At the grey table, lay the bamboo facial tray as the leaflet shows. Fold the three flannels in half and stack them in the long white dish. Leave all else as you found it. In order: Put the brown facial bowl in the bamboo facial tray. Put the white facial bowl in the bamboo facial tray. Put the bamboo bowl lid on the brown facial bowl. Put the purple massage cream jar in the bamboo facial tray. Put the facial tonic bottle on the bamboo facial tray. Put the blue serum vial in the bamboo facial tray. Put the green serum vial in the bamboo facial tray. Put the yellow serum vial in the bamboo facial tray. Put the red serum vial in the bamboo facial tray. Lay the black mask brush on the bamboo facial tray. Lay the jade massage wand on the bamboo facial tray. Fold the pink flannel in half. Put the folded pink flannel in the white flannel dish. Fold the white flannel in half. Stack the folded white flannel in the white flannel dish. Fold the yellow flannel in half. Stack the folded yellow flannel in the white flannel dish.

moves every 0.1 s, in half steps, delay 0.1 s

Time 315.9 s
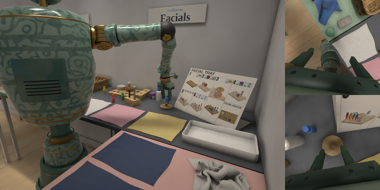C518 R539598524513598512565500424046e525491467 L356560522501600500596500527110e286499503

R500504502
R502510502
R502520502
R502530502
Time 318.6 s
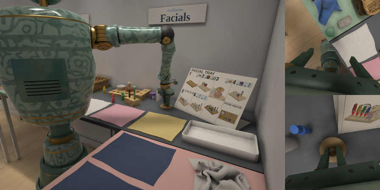C518 R539609524513599511565500424020e526496475 L356560522501600500596500527110e286499503

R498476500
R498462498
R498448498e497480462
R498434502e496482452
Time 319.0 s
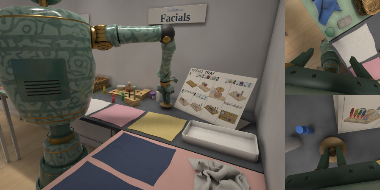C518 R539602524513599511565499424020e525492469 L356560522501600499596500527110e286499503

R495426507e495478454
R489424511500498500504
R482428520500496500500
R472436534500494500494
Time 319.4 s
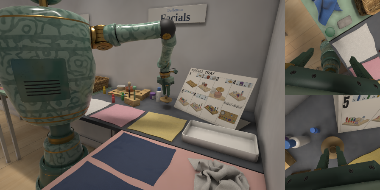C518 R538586526514598511566499425015e524487462 L356560522501600500596500527110e286499503

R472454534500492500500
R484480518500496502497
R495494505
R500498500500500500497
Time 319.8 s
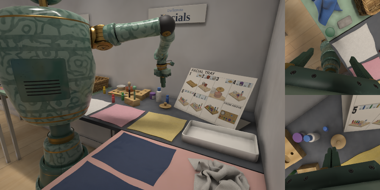C518 R533578531513599512568500427001e524485462 L356560522501600499596500527110e286499503

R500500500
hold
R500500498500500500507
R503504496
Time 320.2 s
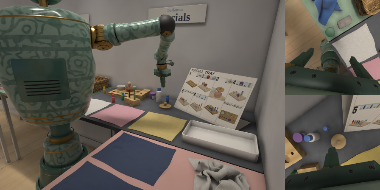C518 R533578532513599512568500427000e524485463 L356560522501600500596500527110e286499503

R505512493498498502527
R509524489496496502500
R512538484497494504511
R514546484497490506500
